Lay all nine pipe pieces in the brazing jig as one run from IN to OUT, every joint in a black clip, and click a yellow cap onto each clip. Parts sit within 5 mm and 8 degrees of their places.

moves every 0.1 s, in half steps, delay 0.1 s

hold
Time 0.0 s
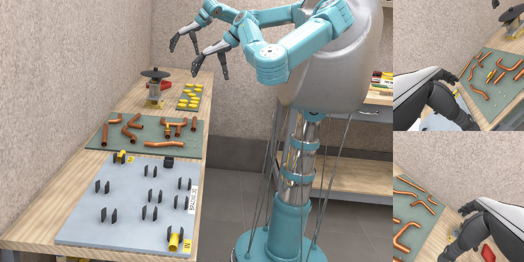C522 R491576675500600500401500516096t515488623i524605624m506606625e569542720 L517580588500600500599500484096t515512623i523394624m506394625e555552514

hold
Li501500500
Li502500500m501500500
Li502500500m502500500
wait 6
Ri501500500
Ri502500500m501500500
Rm502500500
Rm502500500
hold
Ri501500500
hold
hold
R500500498
R501502494494500499500
R504506485487502498500
R508508476477502496500
R510508464469504495500e507506505
R512508455460506493500e510506508
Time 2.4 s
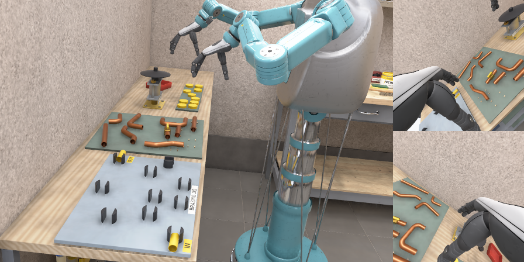C522 R493577670502599488401504516096t515488623i524605624m506606625e570543720 L517580588500600500599500484096t515512623i523394624m506394625e555552514

R515506447449508489500e511512506
R518498440441512486500e514518508
R519486436432516483500e516518509
R519476434423518479500e518522509
R517460436416522474500e522522510
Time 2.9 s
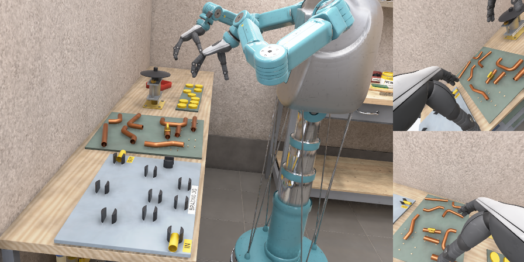C522 R497576655509584446405523519096t515488623i524605624m506606625e573546722 L517581588500600500599500484096t515512623i523394624m506394625e555553514

R513446445411528469500e524524510
R505430459404532464500e526524510
R498420476399534459500e528526511
R488412500394536451500e528526511
R476410526391538446500e530526511
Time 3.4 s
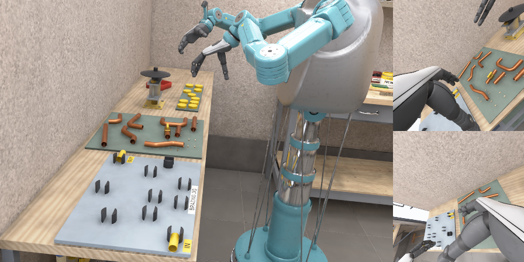C522 R499555641500504400425566503096t515488623i524605624m506606625e580554725 L517581588500600500599500484096t515512623i523394624m506394625e555552514

R465414555388540440500e532524511
R457426581383540437500e534524510
R453442602381538433500e532522511
R451460612380536431500e528520507
R450480608380532431500e519516503
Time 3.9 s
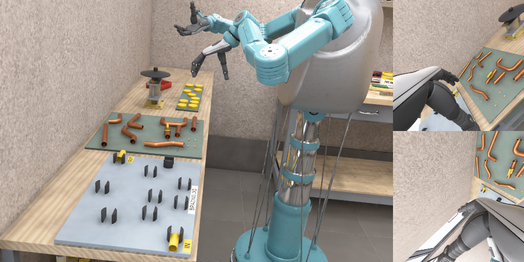C522 R486533662447432449461573444096t515488623i524605624m506606625e588559728 L517581588500600500599500484096t515512623i523394624m506394625e555552514

R452498596379528434500
R457520579381524433500
R465542565382520431500
R476564561386522430500e500502498
R490586573390528428500
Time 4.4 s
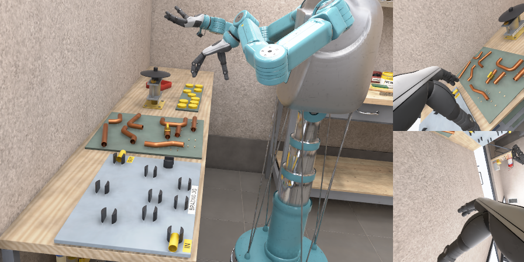C522 R473539687408472528470505405096t515488623i524605624m506606625e589561727 L517580588500600500599500484096t515512623i523394624m506394625e555552514

R511604589392536427500
R537610607397544431500
R560610611405550433500e544492531
R575598605414554440500e545484535
R585584591424554446500e544484533
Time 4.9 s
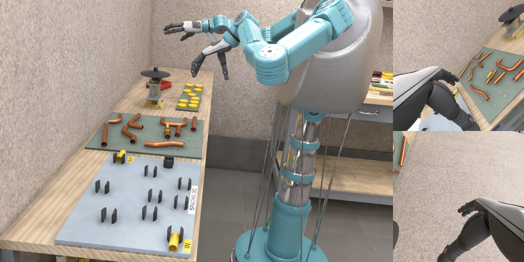C522 R482569713435563543426461445096t515488623i524605624m506606625e598560733 L517580588500600500599500484096t515512623i523394624m506394625e555552514

R588570572433552451500e541486527
R585554554443548455500e535484524
R578540539453542462500e530484519
R570530528462536468500e527486516
R561520522469532473500e523486514
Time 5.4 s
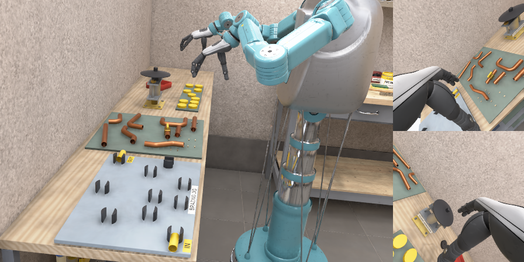C522 R505586728483597516402482500096t515488623i524605624m506606625e608556739 L517580588500600500599500484096t515512623i523394624m506394625e555552514

R549516514476526478500
R536508508483518483500
R523504506490510490500
R511502504495506495500
hold
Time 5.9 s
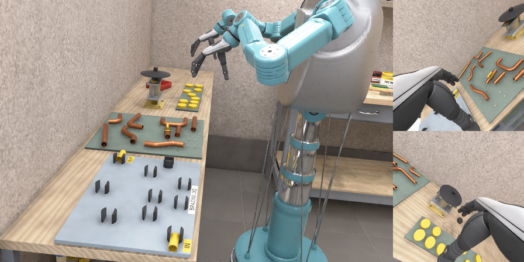C522 R516589731499600500402499520096t515488623i524605624m506606625e611554741 L517580588500600500599500484096t515512623i523394624m506394625e555552514

hold
R500500498
hold
R492506501t500505501i500491501m500494500 L500502502500512500500t500495501i501509501m500506500
R478518504t500511501i500486501m500489500 L499506506500532500500t500490501i501514501m500511500
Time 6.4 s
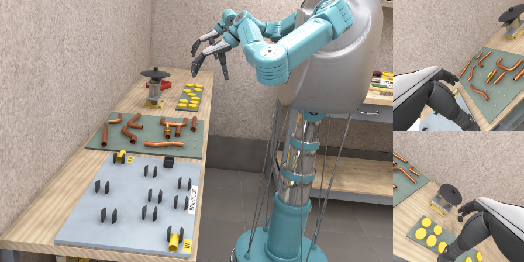C522 R516590731500600500402500520096t515489623i524603625m506605625e610555741 L517581588500600500598500481096t515511623i523397625m506395625e555552514

R466526504t500511501i500486500m500488500 L496512511500560500500t500489501i500514500m500512500
R462528505t500513500i500489500m500488500 L495518515500586500500t500487500i500511500m500512500
R470522503502498500500t500512500i500488500m500488500 L495520519500602500500t500488500i500512500m500512500
R486512502t500512500i500487500m500488500 L495518519502608500500t500488500i500513500m500512500
Rt500512500i500488500m500488500 L494518521502608500500t500488500i500512500m500512500
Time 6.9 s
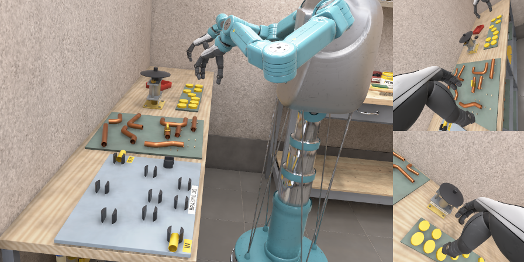C522 R509595731500600500402500519064t515507624i524583625m506587625e604558738 L517585592500600499566499425064t515494624i524417625m506413625e559549507

Rt500511500i500495500m500488500 L494518521502608500500t500489500i500505500m500512500
Rt500510500i500495500m500495500 L494518521502608500500t500490500i500505500m500505500
Rt500503500m500495500 L496520521500610500500t500497500m500505500
Rt500503500m500497500 L496520521500612500500t500497500
R500500500i500498500 L496520523500614500500t500499500m500502500
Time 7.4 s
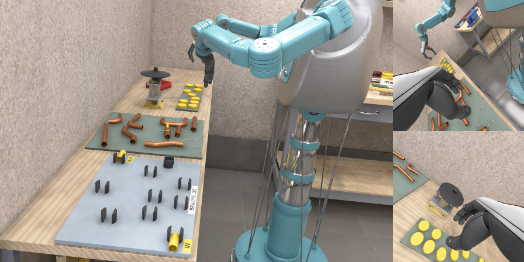C522 R509596731500600501402500519039t515519624i524572625m506574625e604558737 L515590598500600500465500406039t515481624i524427625m506426625e548549522

Rt499500500i500499500 L496520523502612500500t500493499i500504499m500503499
Rt500501500i500501500 L494520521500612502500t499500500i500501500m501500500
Ri500501500 L495518519500602502500t499500500i500499500m500501500
L496514515498580500500t500502500e479476587
L497510509498554500500e486476557
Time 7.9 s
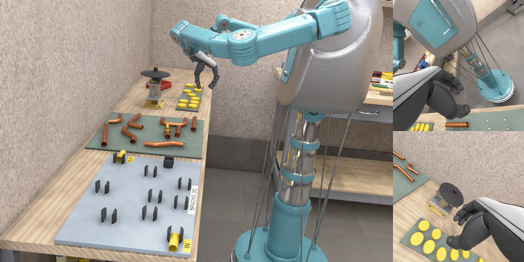C522 R509596732500600501402500519037t515521624i524572625m506573625e604558737 L514595603501600500404501472036t515479624i524428625m506428625e537545550

L496504503500526502500e492484526
hold
hold
hold
hold
R500506500 L500506500e500512502
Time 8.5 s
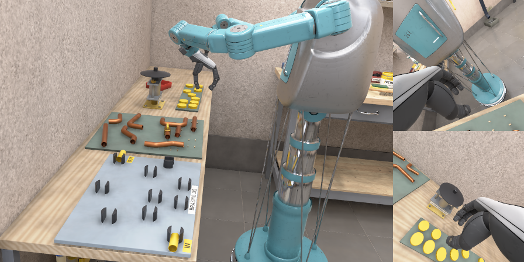C522 R509596731500600501402500519036t515521624i524572625m506573625e604558737 L514595604500600500401500483036t515479624i524428625m506428625e536543553

R500516500e500520498 L500518500e503532506
R500530500e500536498 L500530500e505552505
R498542500e500546498 L500542500e503562506
R498550500e500550498 L500550500e503566506
R500550500e500550498 L500550500e501562506
